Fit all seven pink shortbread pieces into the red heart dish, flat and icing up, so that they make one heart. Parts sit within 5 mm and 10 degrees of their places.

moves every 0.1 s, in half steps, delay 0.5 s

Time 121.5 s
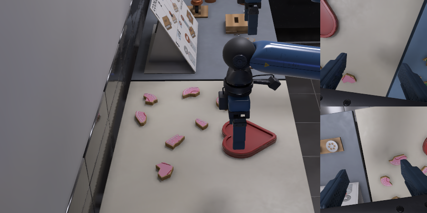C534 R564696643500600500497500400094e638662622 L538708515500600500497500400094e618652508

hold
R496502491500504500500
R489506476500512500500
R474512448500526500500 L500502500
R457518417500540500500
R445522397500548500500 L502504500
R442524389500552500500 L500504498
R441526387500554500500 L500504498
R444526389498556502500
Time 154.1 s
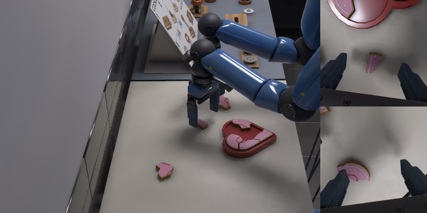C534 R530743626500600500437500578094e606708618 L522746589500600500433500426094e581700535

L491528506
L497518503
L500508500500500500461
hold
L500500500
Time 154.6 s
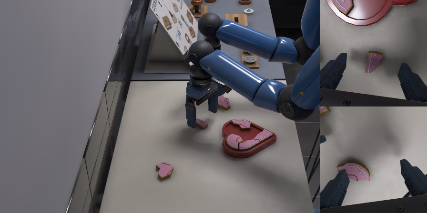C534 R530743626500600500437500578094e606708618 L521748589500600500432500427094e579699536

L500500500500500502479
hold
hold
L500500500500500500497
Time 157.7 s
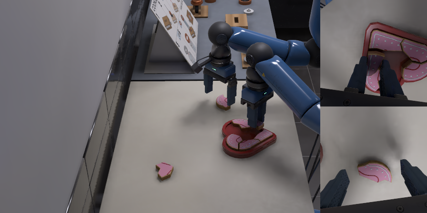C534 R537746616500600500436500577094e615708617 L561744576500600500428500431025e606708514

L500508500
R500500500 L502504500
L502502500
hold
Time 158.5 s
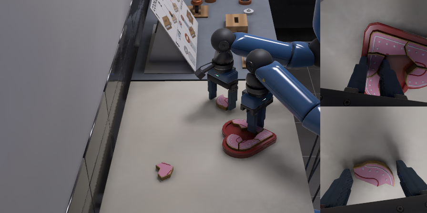C534 R540753618500600500437500577080e618708617 L561750576500600500427500432025e607708513

hold
hold
hold
R500500500500500500497
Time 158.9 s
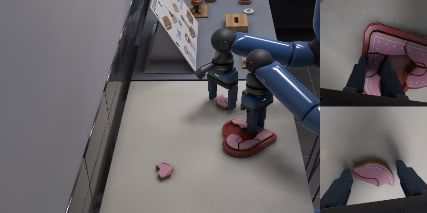C534 R540753618500600500437500577080e618708617 L561750576500600500427500432031e607708513

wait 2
R500482500 L500482500
R500464500 L498466499500498500540
R500460500 L486468493500488500540
R502464500 L471476482500474500540
R502474500 L445486468500452500540
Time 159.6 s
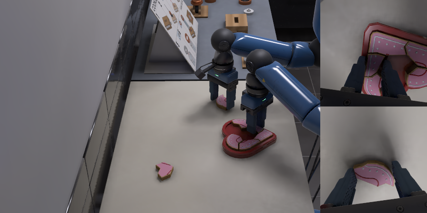C534 R540753618500600500437500577065e618708617 L561750576500600500427500432031e607708513

R500484500 L421496454500432500540
R498492500 L409500446498420500540
R500498498 L404500445498418500530
R502500485500498500500 L402500444500416500500
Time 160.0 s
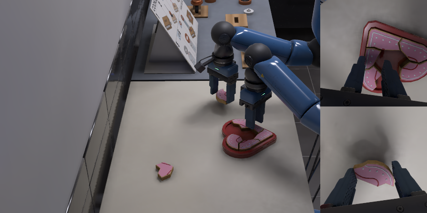C534 R540746618500600500437500577065e617708617 L559744575500600500431500427031e606708514

R504500466500494500500 L404500443500416500500
R507498436500490500500 L404500443499416502500
R510498407500486500500 L402500444499416502500
R511500394500482500500 L404502443498416500500
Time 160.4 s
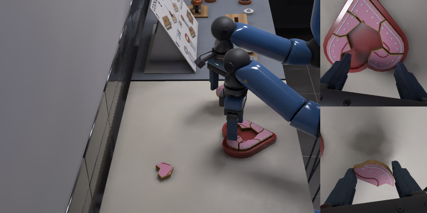C534 R540743618500600500437500577065e616708617 L541743565500600500477500403086e602708516

R512502390500482500500 L404504443500416500500
R511504392498482499500 L407510447500420502500
R510506399498482499500 L411514450499426502500
R508506424498488500500 L435510462499444502500
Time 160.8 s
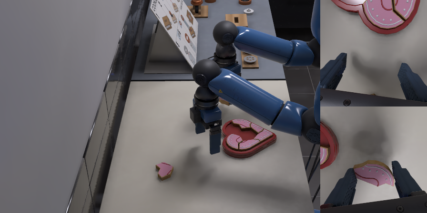C534 R541743608500600500432500574065e616708617 L520743552500600500541500409094e591706519

R505504453498494500500 L462504478499466502500
R503502479 L482502492500484500500
R503500495500498500500 L496500499500496500500
hold
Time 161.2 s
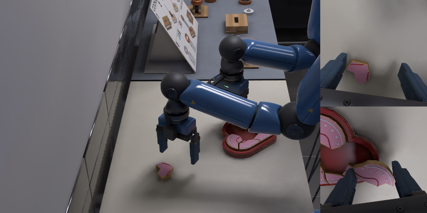C534 R543743584500600500423500564065e614708615 L499745540501600501587500450094e576702519

hold
hold
hold
hold
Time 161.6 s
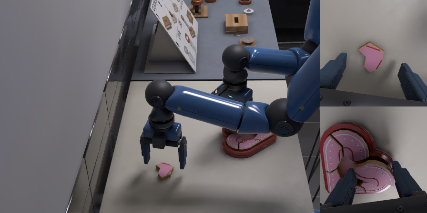C534 R544744575500600500420500560065e611708613 L491746535501600500596499471094e568698518

R498498500
hold
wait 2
R502504500 L498510492500500500461
R502510500500498500500 L495520487500500500460
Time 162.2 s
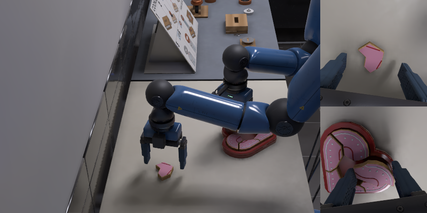C534 R544744575500600500420500560065e611708613 L491746535500600500596500471094e569698518

R500516500 L497524486500500500460
R500518498 L498524490
R500518500 L499518494500500500470
R500514500 L500508498
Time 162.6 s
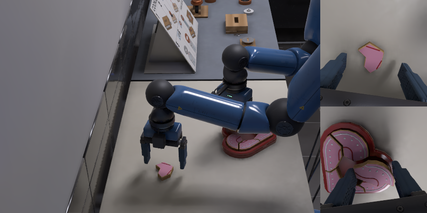C534 R544744575500600500420500560065e611708613 L491746535500600500596500471094e569698518

R500508500
R502504500
hold
R500500500
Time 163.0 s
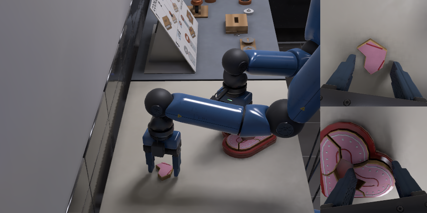C534 R544748575500600500419500559065e611708613 L490752533501600500596499471057e569698517

R500500500500500500507 L500500500500500500484
hold
hold
hold
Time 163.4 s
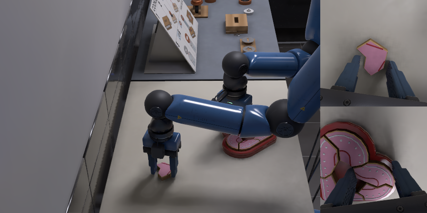C534 R544750575500600500419500559065e612708614 L490752533500600500596500471048e568698517

hold
hold
hold
L500500500500500500497
hold
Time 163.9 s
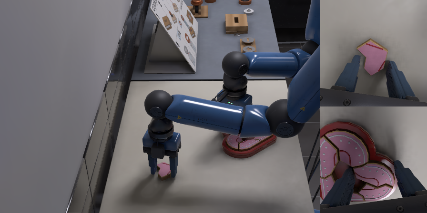C534 R544750575500600500419500559072e612708614 L490752533500600500596500471048e568698517

hold
R500484500 L502482500
R499466504500500500522 L502466501
R496466516 L514460507500502502500
R492474533 L531464517500506500500
R483486564 L561476532500510500500
R473496593 L585488545500512500500
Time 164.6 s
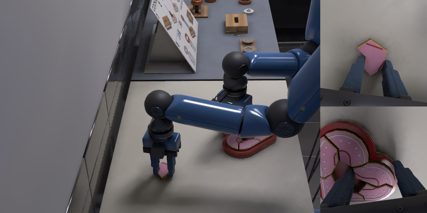C534 R544750575500600500419500559072e612708614 L490752533500600500596500471034e568698517

R471498608 L599494552500514500500
R470500612 L604498555500516500500
R469500610 L604502555500516498500
R471500602 L604502555500516498500
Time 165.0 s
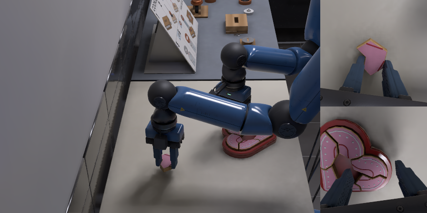C534 R543743579500600500419500559083e611708614 L494744534500600500595500469034e571699518

R477500576 L604502553500516498500
R485500547 L604502553501516498500
R493500522 L602504553502514500500
L594508549500514500500
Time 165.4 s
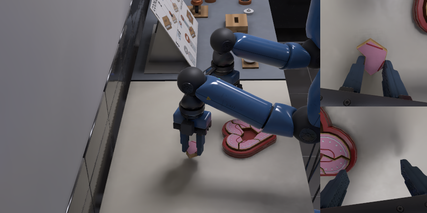C534 R537743601500600499419500559094e611708616 L514743545499600500591501459034e587705518

L569508537500512498500
L543506522501506498500
L519504510
hold
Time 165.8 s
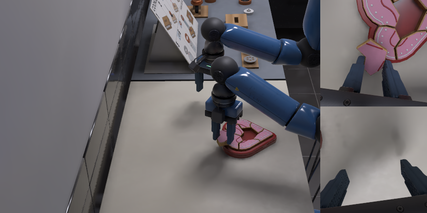C534 R532743618500600499419500559094e608708617 L537743557500600500585500448034e601708515

L500498502
hold
hold
L500500500
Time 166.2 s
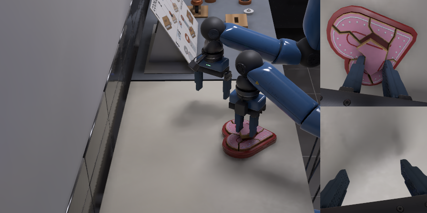C534 R532743619500600500419500559094e608708617 L553744565500600500581500441034e607708511

L500502500
L500504500
L500508500
L500512500
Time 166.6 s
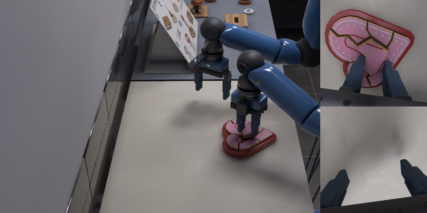C534 R531743619500600500419500559094e608708617 L554744566500600500581500441034e607708511

L502512500
L502512500
L500508500
L500504498
